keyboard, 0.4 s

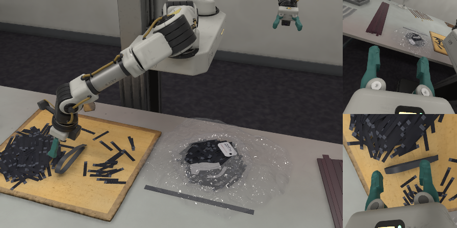R -325 738 882, -32 93 18, 32 -7 94, 70. L 425 576 1361, -20 23 -95, -98 -1 20, 72. Camera 838, 0 58 81, 100 0 0

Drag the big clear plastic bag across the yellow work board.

R> d17 r1 s5 q5 x6
